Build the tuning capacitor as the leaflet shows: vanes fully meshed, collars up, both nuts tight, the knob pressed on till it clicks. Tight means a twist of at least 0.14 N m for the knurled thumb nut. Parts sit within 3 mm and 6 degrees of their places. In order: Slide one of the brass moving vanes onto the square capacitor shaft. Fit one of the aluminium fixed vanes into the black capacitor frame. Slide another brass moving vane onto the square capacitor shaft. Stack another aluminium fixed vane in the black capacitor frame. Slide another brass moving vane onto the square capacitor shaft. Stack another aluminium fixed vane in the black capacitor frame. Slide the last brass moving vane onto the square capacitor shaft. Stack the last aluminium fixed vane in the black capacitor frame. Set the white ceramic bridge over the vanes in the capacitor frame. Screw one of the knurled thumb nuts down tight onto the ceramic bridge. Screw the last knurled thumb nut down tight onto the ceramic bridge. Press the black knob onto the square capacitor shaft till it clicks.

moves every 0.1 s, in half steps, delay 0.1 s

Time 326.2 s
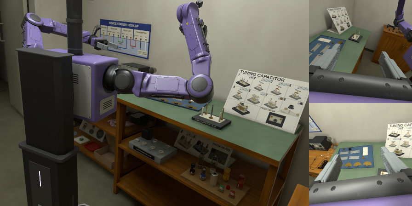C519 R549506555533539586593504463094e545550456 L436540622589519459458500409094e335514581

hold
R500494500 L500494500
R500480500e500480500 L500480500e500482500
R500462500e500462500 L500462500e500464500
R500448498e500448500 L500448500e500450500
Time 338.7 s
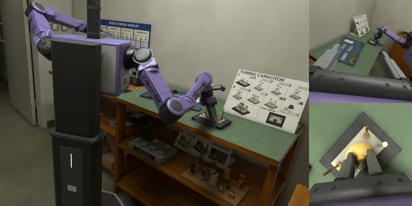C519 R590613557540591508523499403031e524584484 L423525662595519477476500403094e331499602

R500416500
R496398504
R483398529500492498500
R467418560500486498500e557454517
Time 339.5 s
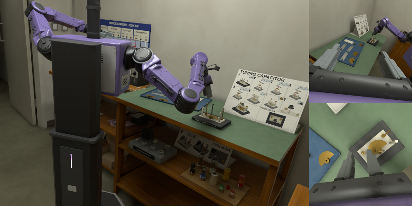C519 R581589573540590514535499406031e540573489 L423525662595519477476500403094e331499602

R444510617502474498500
R446510619504474498500e552468572
R448510619504472498500e554444573
R450510621504472498500e558408573
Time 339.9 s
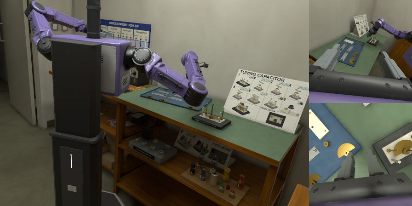C519 R571591595539590521550499414031e550568502 L423525662595519477476500403094e331499602

R452512621504472500500e554380581
R454514620504474500500e543364594
R456516622504474500500e527366605
R458514624504474500496e508388616
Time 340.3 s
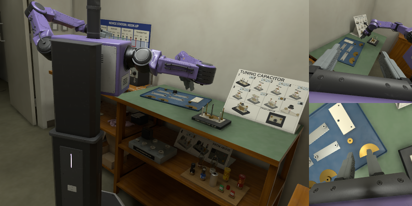C519 R562593617536589528564498423031e560547517 L423525662595519477476500403094e331499602

R458516626504472500500e494420618
R460518628506472500500
R464518628506472500500
R466518626506472500500
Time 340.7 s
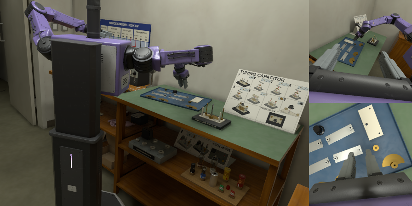C519 R555597641532588535576499435027e560529540 L423525662595519477476500403094e331499602

R468518626506472500500
R470522626506474500500e453492606
R476530617504476500500e443486603
R481536601504480500500e435480597
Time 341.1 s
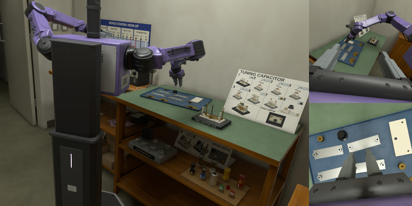C519 R549601664525587541586499449027e553526561 L423525662595519477476500403094e331499602

R487538571504486500500e442480573
R496534540504492500500e458486546
R501520516e479494523
R504508504e490494508
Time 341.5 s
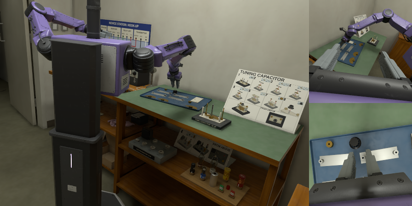C519 R547608676522587544590500456027e542523576 L422525662595519477476500403094e331499602

Re500500500
hold
hold
R500502500 L500502500
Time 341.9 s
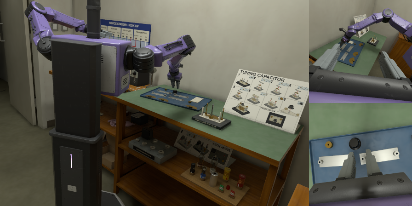C519 R547608676521587545590500456027e542522577 L423525662595519476476500403094e331499602

R500510500e498508500 L500510500e500510500
R500526500e498524500 L500526500e500528500
R500542500e500540500 L500542500e500544500
R500548500e500548500 L500548500e500550500
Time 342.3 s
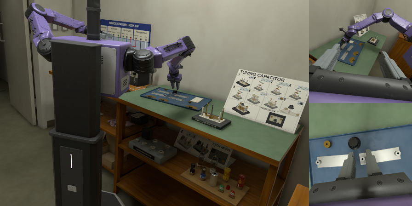C519 R547612676522587545590500456027e541524577 L423528662595519477476500403094e331501602

R500542500e500544498 L500544500e500544500
R500526500e500530498 L500528500e500530500
R500510500
L500500498
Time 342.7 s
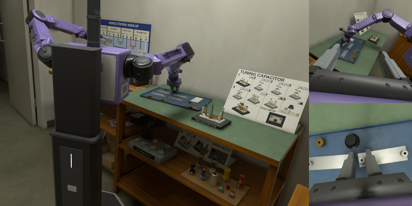C519 R547619676522587545590500456027e541532577 L423535662595519476476500403094e331509602

hold
hold
R500502500
R500506500
R502510498500498498473
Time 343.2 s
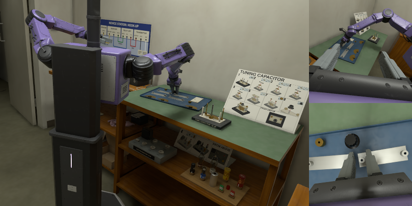C519 R547619676522587545590500456027e541533577 L423535662595519477476500403094e331509602

Re496498504
hold
hold
hold
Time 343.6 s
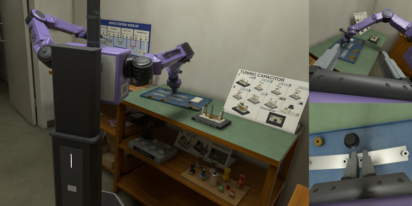C519 R547619676522586545590500457013e541532577 L422535662595519477476500403094e331509602

hold
R502500500 L500496500
R502486500e498482502 L500482500e500482500
R500466500e498464502 L500464500e500464500
R500450500e500450500 L500452500e500450500
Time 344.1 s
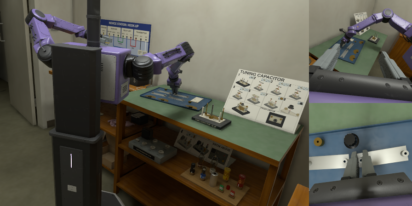C519 R548618676522587545590500457013e541532577 L423533662595519476476500403094e331508602

R500452498e500452500 L500454498e500450502
R500464498e500462500 L500464500e500462502
R500482500 L500482500e500480500
hold
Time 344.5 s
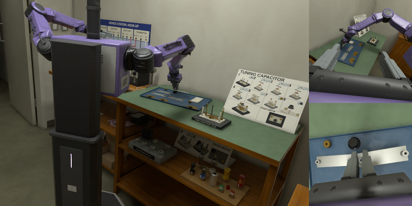C519 R547610676522586545590500457013e541523577 L423525662595519477476500403094e331500602

hold
hold
hold
R507490480500502500500
R516480457500504500500e536492452
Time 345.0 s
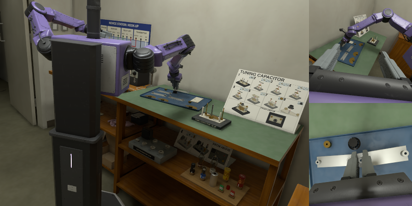C519 R547610676522587545590500457013e541522577 L423525662595519476476500403094e331499602

R526468427500506502500e560498419
R535458406502506502500e573508390
R541454392502508502500e572518372
R541456388500508502500e563532363
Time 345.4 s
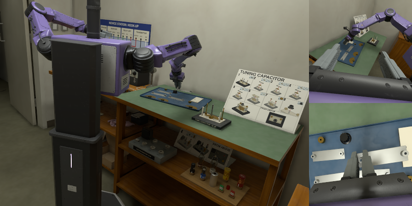C519 R552605664523586545589500454013e550521564 L422525662595519476476500403094e331499602

R540458386500508502500e551552361
R540460386500508502500e537566362
R542464386500508502500e523582361
R542466384500508502500e505594366
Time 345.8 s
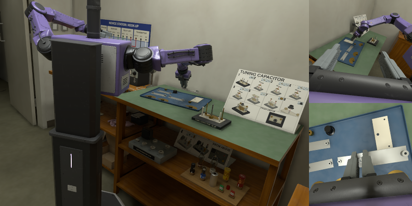C519 R559597643524586545587502450013e560530538 L423525662595519476476500403094e331499602

R544470382500508502500e490602372
R542472382500510502500e474600379
R546478380498510502500e461596392
R544480380498510502500e449590400
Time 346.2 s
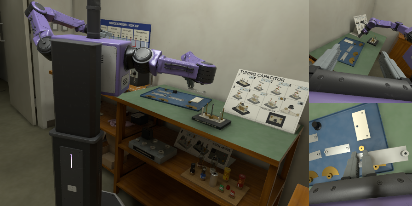C519 R567591622525586545584504446013e559548513 L423525662595519476476500403094e331499602

R544484380498508502500e441576405
R544488378500508502500e434568415 L500500500
R546494378500508502500e430560425
R546498380500510502500e427554432
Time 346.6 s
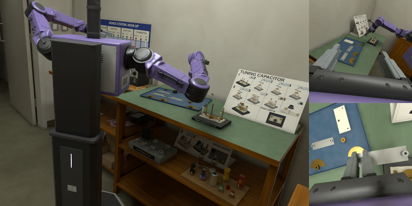C519 R575587599526586544581506441013e548564496 L423525662595519476476500403094e331499602

R544506384500510502500e427552446
R539516394e430544455
R528526423498504500500
R518530453498504500500
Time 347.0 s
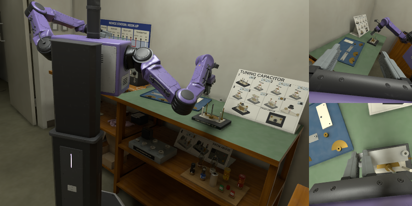C519 R583588578528586543577507437013e534574485 L423525662595519476476500403094e331499602

R509522480
R504512494
hold
hold
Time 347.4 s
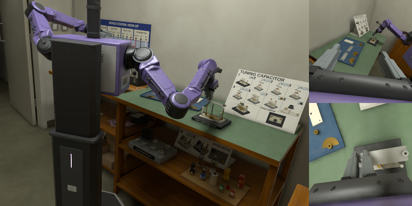C519 R585592572528586542576507435013e530576482 L423525662595519476476500403094e331499602

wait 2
R500502500500498500500
R502504500
R502510500
R500512500
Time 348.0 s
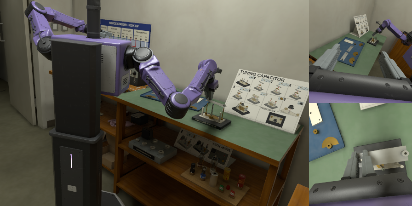C519 R585592572528586542576507436013e530577482 L423525662595519477476500403094e331499602

R498514500
R498512500
R500512500
R500512500
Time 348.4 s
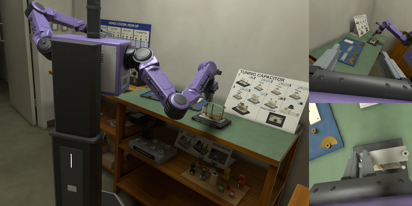C519 R585595572528586542576507436013e529578482 L423525662595519477476500403094e331499602

R500514500
R500514500
R502512500
R502512498
